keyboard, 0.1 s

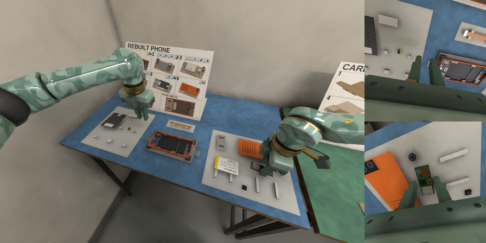R 281 438 207, 0 100 0, -41 0 -91, 38. L -159 373 390, 0 100 -1, 95 0 -32, 18. Base. Head 8 46. Camera 455, 0 72 70, 100 0 0

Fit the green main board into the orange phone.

R> f1 s1 L> a13 f1 w14
